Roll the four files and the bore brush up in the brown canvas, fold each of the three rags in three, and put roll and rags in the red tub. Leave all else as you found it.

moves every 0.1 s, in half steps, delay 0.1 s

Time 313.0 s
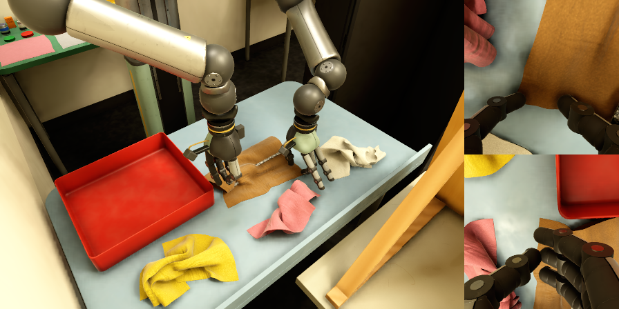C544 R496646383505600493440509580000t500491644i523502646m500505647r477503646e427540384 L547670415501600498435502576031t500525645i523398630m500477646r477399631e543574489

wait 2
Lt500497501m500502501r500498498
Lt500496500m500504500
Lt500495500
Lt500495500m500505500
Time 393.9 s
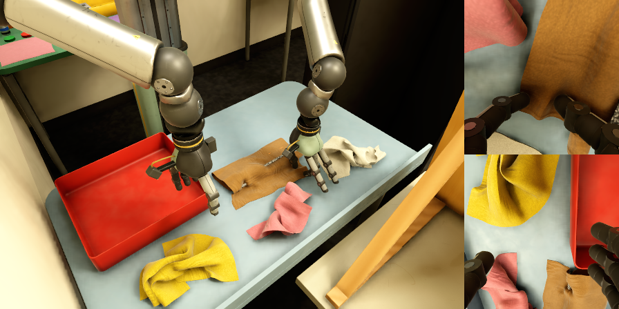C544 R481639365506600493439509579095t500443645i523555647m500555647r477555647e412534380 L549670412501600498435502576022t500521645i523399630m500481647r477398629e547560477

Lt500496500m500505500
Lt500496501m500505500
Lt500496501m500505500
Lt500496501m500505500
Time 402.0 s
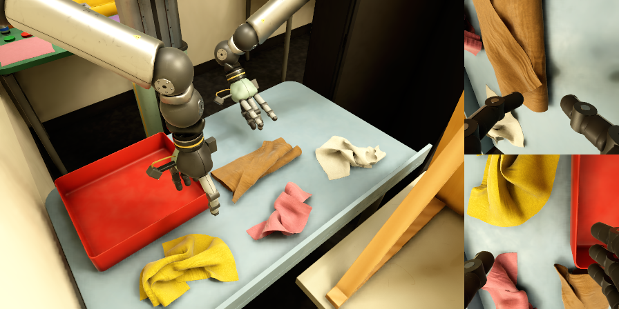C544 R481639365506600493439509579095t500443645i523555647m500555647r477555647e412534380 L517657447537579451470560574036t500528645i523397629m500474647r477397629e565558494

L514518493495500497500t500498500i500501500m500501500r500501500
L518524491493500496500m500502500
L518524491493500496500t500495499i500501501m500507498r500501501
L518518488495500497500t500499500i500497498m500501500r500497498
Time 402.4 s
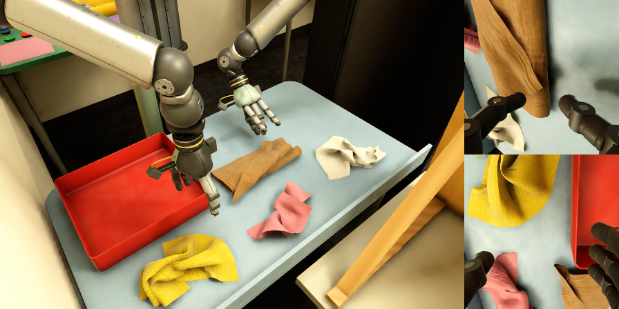C544 R481639365506600493439509579095t500443645i523555647m500555647r477555647e412534380 L521661445539575447472564571032t500526645i523401632m500477646r477401632e562555488

L513514487m500498500
L510510488m500496501
L507506490
L505502489
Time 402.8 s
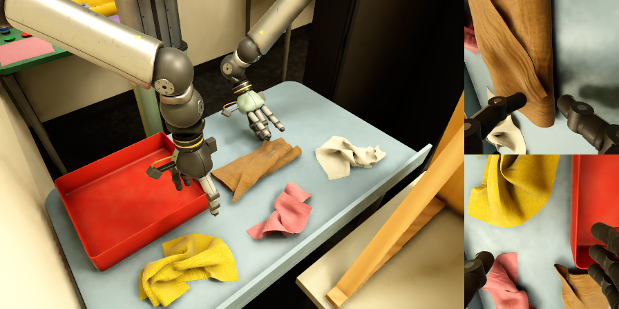C544 R481639365506600493439509579095t500443645i523555647m500555647r477555647e412534380 L524665442540574446473566570030t500525645i523399631m500477646r477399631e560555485

L506500487
L506500487
L505498489e498496492
L504498493e497496491
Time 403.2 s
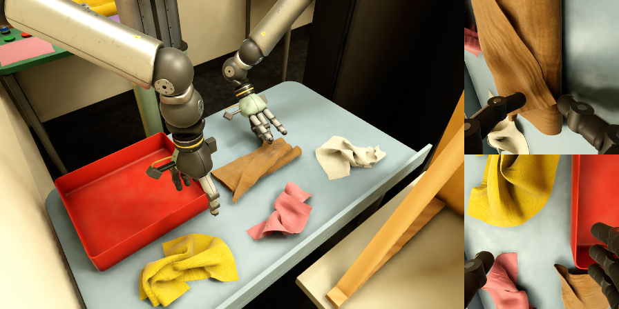C544 R481639365506600493439509579095t500443645i523555647m500555647r477555647e412534380 L525665439540574447473565571030t500525645i523399631m500477646r477399631e560555485

Le499498497
hold
hold
Lt500499500m500501500
Lt500496500m500504500
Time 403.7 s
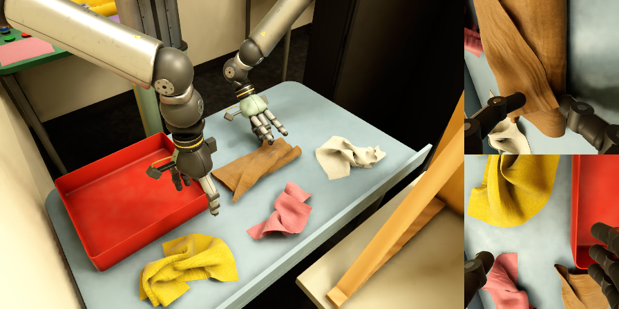C544 R481639365506600493439509579095t500443645i523555647m500555647r477555647e411534380 L525665438540574446473566570030t500525645i523399631m500477646r477399631e559554484

hold
Lt500496500m500504500
Lt500496500m500504500
Lt500496500m500504500
Lt500496500m500504500
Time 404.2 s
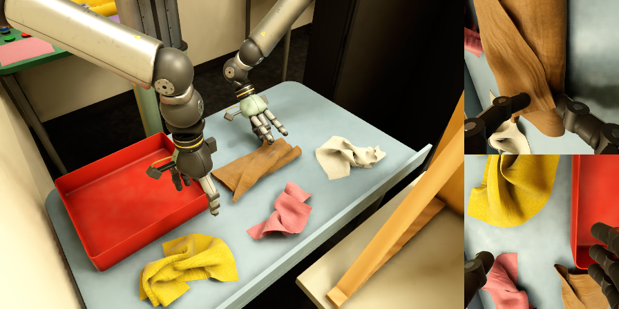C544 R481639365506600493439509579095t500443645i523555647m500555647r477555647e412534380 L525665438540574446473565570019t500519645i523399631m500483646r477399631e559554484

Lt500496500m500504500
Lt500496500m500504500
Lt500496500m500505500
Lt500496500m500505500
Lt500496500m500505500
Lt500496500m500505500
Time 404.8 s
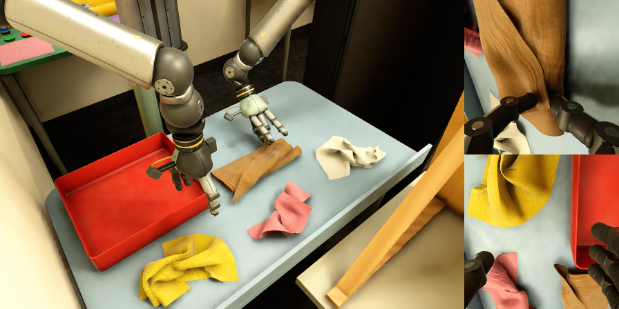C544 R481639365506600493439509579095t500443645i523555647m500555647r477555647e412534380 L525665438540574446473565570008t500514645i523399631m500489646r477399631e559554484

Lt500496500m500505500
Lt500496500m500505500
Lt500495500m500505500
Lt500495500m500506500
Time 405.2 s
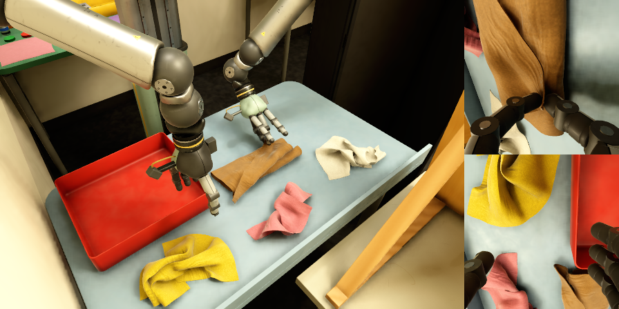C544 R481639365506600493439509579095t500443645i523555647m500555647r477555647e412534380 L525665438540574446473565570000t500511645i523399631m500493647r477399631e559554484

Lt500494499m500507499
Lt500495498m500508496
Lt500488495i500501500m500518491r500501500
Lt500483492i500504503m500526486r500504503
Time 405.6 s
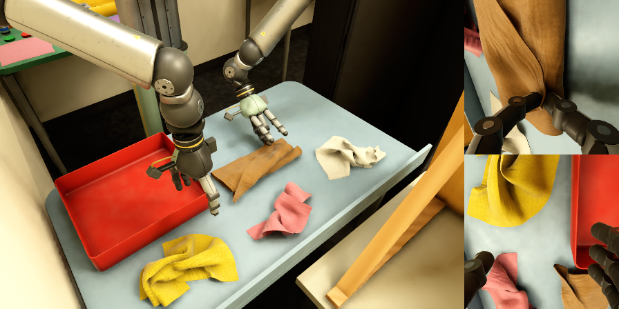C544 R481639365506600493439509579095t500443645i523555647m500555647r477555647e412534380 L525665438540574446473565571000t500510646i523399631m500493649r477399631e559554484

Lt500482491i500506505m500528484r500506505
Li500505504r500505504
Li500504503r500504503
hold
Li500503502r500503502
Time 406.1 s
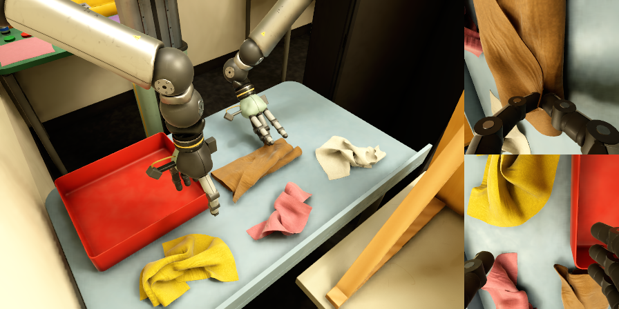C544 R481639365506600493439509579095t500443645i523555647m500555647r477555647e412534380 L525665438540574446473565571000t500509646i523408638m500494648r477408638e559554484

hold
L499498502
L497494505502500501500i500501501r500501501
L492488509503500502500i500502501r500502501
L486482514505500503500i500501501r500501501
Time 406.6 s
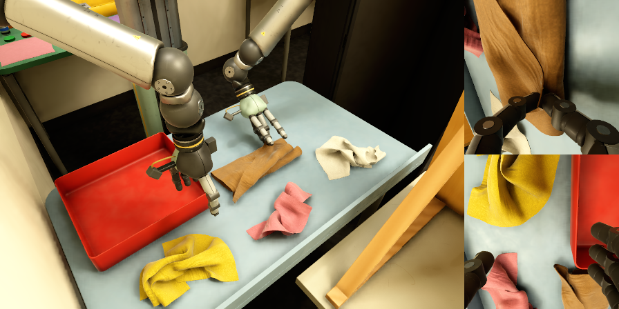C544 R481639365506600493439509579095t500443645i523555647m500555647r477555647e412534380 L525665438540574447473565571000t500509646i523411640m500494648r477411640e560554484

L480478520508500506500
L477478523510500507500
L476480522510500507500
L472486520509502508500
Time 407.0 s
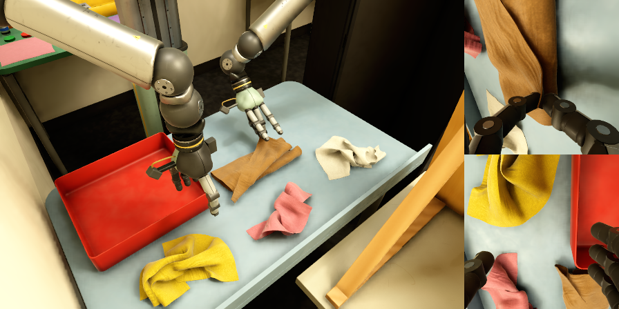C544 R481639365506600493439509579095t500443645i523555647m500555647r477555647e411534380 L521660441537579451470560574000t500509646i523414642m500494648r477414642e564556491

L470492521509504508500
L466494518511504509500
L463496519512506510500e496524528
L465496517511506512500e494520520
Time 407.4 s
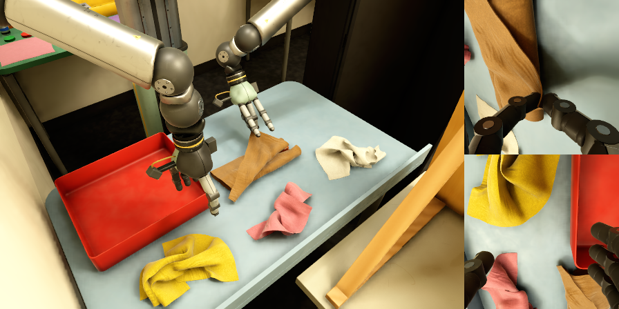C544 R481639365506600493439509579095t500443645i523555647m500555647r477555647e412534380 L515659445532584456469553579000t500509646i523413641m500494648r477413641e565562499

L464498515509506511500
L465500513511508509500
L465502510511508509500
L466508508510506507500
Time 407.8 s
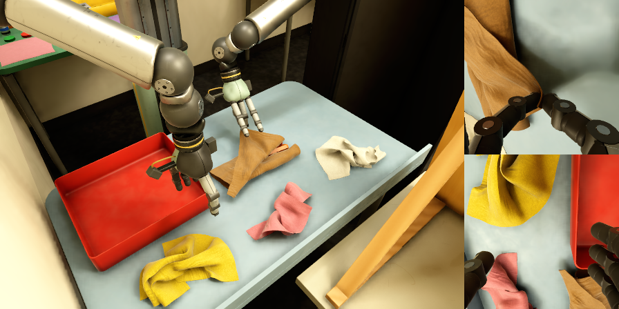C544 R481639365506600493439509579095t500443645i523555647m500555647r477555647e412534380 L506658448521590462469543585000t500509645i523413641m500494648r477413641e563567503

L464510507509506508500
L471512507508506506500
L472510506506504506500
L478508505505502503500
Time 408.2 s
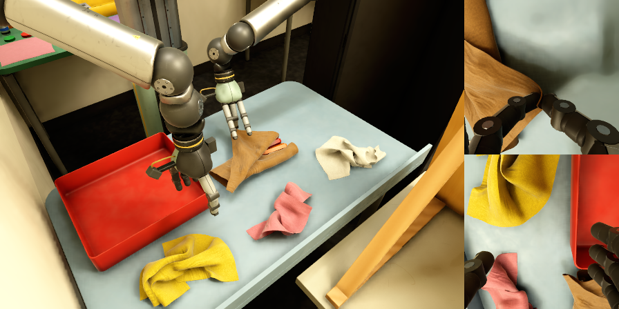C544 R481639365506600493439509579095t500443645i523555647m500555647r477555647e412534380 L499660450515594468471535589000t500508645i523413641m500493648r477413641e559571503

L488506504503502502500
L491502503
hold
hold
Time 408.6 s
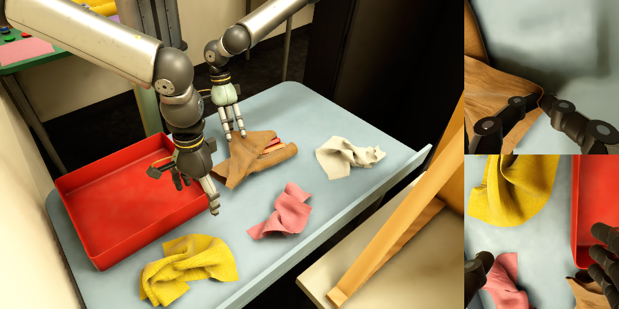C544 R481639365506600493439509579095t500443645i523555647m500555647r477555647e412534380 L496662451512595470472532590000t500508645i523413641m500493649r477413641e557572503

hold
hold
hold
L496508502497500498500e501492488
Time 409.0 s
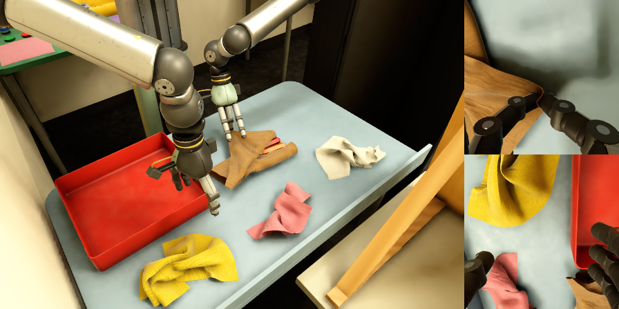C544 R481639365506600493439509579095t500443645i523555647m500555647r477555647e412534380 L496662451512595470472532590000t500508645i523413641m500493649r477413641e557572503

L496518502493500496500
L496522502493500496500
L499520502493500496500
L499512502495500497500
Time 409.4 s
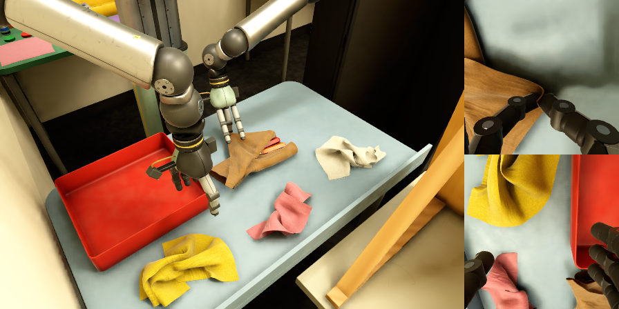C544 R481639365506600493439509579095t500443645i523555647m500555647r477555647e412534380 L495665451514593467472536589000t500508645i523413641m500493649r477413641e557571500

hold
hold
hold
hold
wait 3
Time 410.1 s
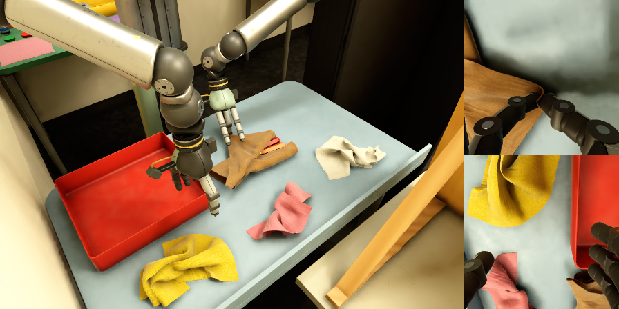C544 R481639365506600493439509579095t500443645i523555647m500555647r477555647e412534380 L495667450516592465473538588000t500508645i523413641m500493649r477413641e556570499

hold
Lt500485493i500497498m500527485r500497498
Lt500493496i500496497m500516491r500496497
Lt500505499i500490492m500499496r500490492
Lt500512500i500485488m500489498r500485488
Lt500513500i500485488m500488498r500485488
Lt500510501i500488490r500488490
Lt500505500i500493494m500496500r500493494
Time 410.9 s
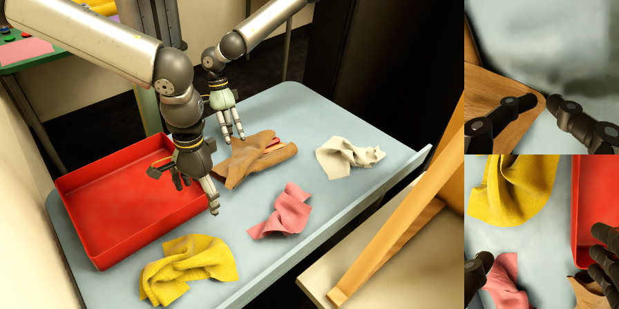C544 R481639365506600493439509579095t500443645i523555647m500555647r477555647e412534380 L495667450516592465473538588012t500516644i523403634m500486646r477403634e556570499

Lt500501500i500497497r500497497
hold
hold
hold
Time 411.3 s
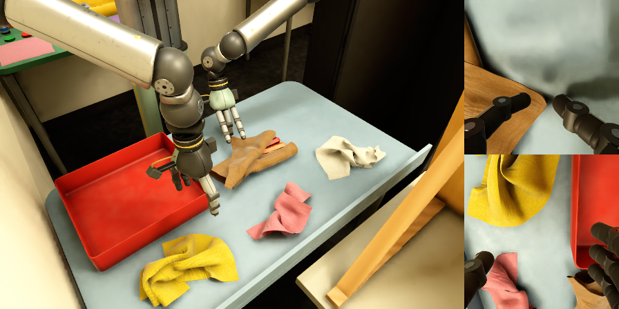C544 R481639365506600493439509579095t500443645i523555647m500555647r477555647e412534380 L495667450516592465473538588021t500520645i523397629m500482646r477397629e556570499

hold
hold
L501484506502498501500t500503500m500497500
L503466509504498505500t500507500m500493500
L506454513507496507500t500508500m500493500
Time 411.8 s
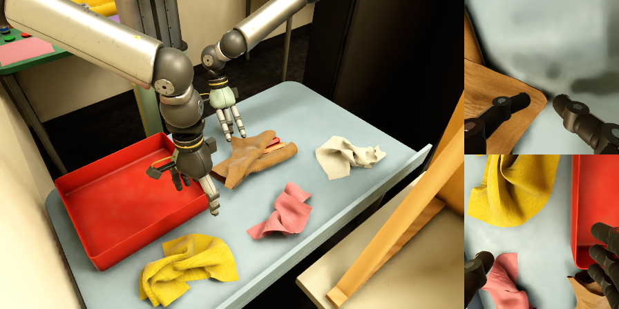C544 R481639365506600493439509579095t500443645i523555647m500555647r477555647e412534380 L495665451515593466472537589023t500521645i523397629m500480646r477397629e556571500

L511448512507496507500e503516538
L522452510507494507500t500503500e507508529
L533456505504492508500e516496523
L547458502503490509500
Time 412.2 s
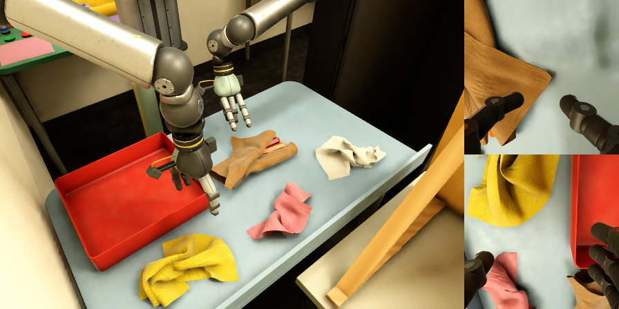C544 R481639365506600493439509579095t500443645i523555647m500555647r477555647e412534380 L498654453510595471467531589035t500528645i523397629m500475646r477397629e558573508

L557458497503490509500
L567462494503488509500
L572466490502488511500
L571476487502488511500
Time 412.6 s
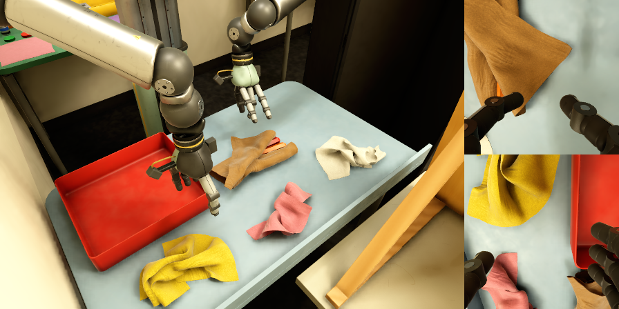C544 R481639365506600493439509579095t500443645i523555647m500555647r477555647e412534380 L511646452506596474457526586036t500528645i523397629m500474646r477397629e566568514

L571484487501490510500
L571496483501490510500
L575506478501490510500
L580514474502490511500e519474515
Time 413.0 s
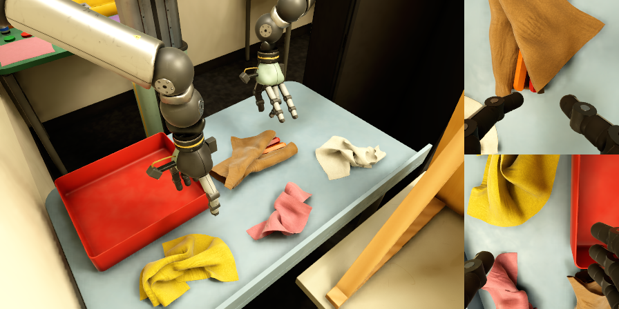C544 R481639365506600493439509579095t500443645i523555647m500555647r477555647e412534380 L527644448500597475448521583036t500528645i523397629m500474646r477397629e573561522

L585518470502490511500
L581520468501490510500
L571522473499490509500
L552516479500494507500
